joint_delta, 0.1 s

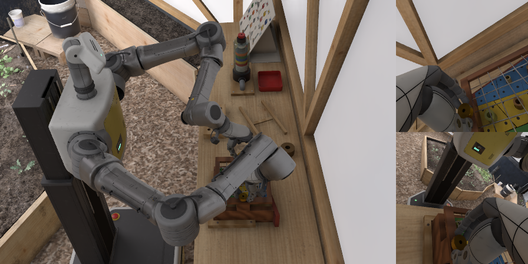R joints 80 62 -69 96 132 -94 -92, 564 -235 138, 0 0 -100, -81 59 0, 24, tips 15 31 134, 25 71 136, 7 71 135, -11 44 72. L joints 100 33 -90 122 62 -90 124, 565 -48 139, 0 0 -100, -98 -20 0, 24, tips 15 -30 134, 25 -70 135, 7 -71 135, -11 -44 71. Torso joints 647. Base. Camera 517 -1117 1268, -7 73 -69, 100 3 -7

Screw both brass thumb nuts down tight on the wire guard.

R499502500500501505506496t500503500i500500499m500501500r500500500 L499503500501496506490498t500501500i500501500m500501500r500500499 B500500500
